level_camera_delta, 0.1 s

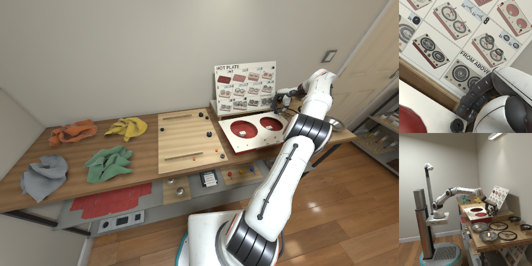R 522 530 742, 0 100 -1, -22 1 98, 27, tips 18 41 177, 33 89 178, 9 89 178, -14 57 94, -30 56 84. Base. Head -5 45. Camera 622, 0 71 70, 100 0 0

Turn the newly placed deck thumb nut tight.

R476499486500500500498t503502499i500500500m500500500r500500500l500500500 B500500500 E500499
